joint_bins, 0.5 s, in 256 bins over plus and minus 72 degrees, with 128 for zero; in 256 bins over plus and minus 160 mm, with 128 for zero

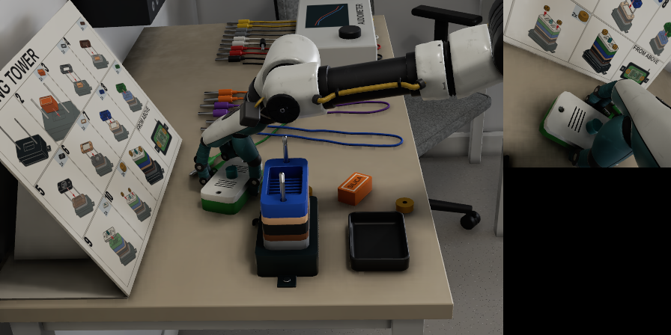R joints 50 15 29 -1 -44 18, 647 -438 866, 0 0 -100, 90 -44 0, 53, tips 14 11 124, 24 79 126, 6 80 125, -10 43 56, -22 42 51. Torso joints 424. Base. Camera 599 524 1441, 1 -87 -50, -100 3 -8

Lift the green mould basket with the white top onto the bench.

128 128 128 128 128 128 188 128 114 129 128 141 128 128 140 129 128 127 131 128 127 130 128 128 128 128
